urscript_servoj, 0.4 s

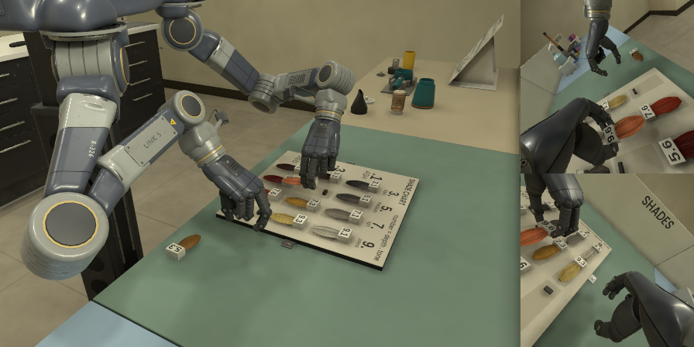R joints 69 57 -118 141 12 -97 83, 331 -179 70, -1 -1 -100, 98 -22 -1, 46, tips 15 16 124, 24 77 126, 6 78 125, -10 40 66, -21 39 59. L joints 22 51 -60 84 76 -86 -53, 452 -3 71, 0 0 -100, 19 98 0, 27, tips 15 -24 124, 24 -65 126, 6 -66 125, -10 -43 56, -22 -42 51. Torso joints 550. Base. Camera 490 -808 524, -17 86 -48, 98 19 -2
servoj([1.2073, 1.0025, -2.0555, 2.4597, 0.2091, -1.7003, 1.4479]) # right
rq_move(133) # right
set_thumb([0.015, 0.016, 0.124]) # right
set_index([0.024, 0.077, 0.126]) # right
set_middle([0.006, 0.078, 0.125]) # right
set_ring([-0.010, 0.040, 0.066]) # right
set_little([-0.021, 0.039, 0.059]) # right
servoj([0.3755, 0.8959, -1.0501, 1.4575, 1.3217, -1.5078, -0.9261]) # left
rq_move(184) # left
set_thumb([0.015, -0.024, 0.124]) # left
set_index([0.024, -0.065, 0.126]) # left
set_middle([0.006, -0.066, 0.125]) # left
set_ring([-0.010, -0.043, 0.056]) # left
set_little([-0.022, -0.042, 0.051]) # left
set_torso([0.550])
set_base([0.000, 0.000, 0.0000])

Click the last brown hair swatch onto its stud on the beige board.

servoj([1.1997, 0.9999, -2.0420, 2.4465, 0.2187, -1.6964, 1.4410]) # right
servoj([0.3693, 0.9004, -1.0463, 1.4357, 1.3288, -1.5073, -0.9378]) # left
rq_move(224) # left
set_thumb([0.017, -0.045, 0.118]) # left
set_index([0.022, -0.053, 0.122]) # left
set_middle([0.006, -0.057, 0.121]) # left
set_little([-0.021, -0.041, 0.052]) # left
set_base([-0.084, -0.005, -0.1131])
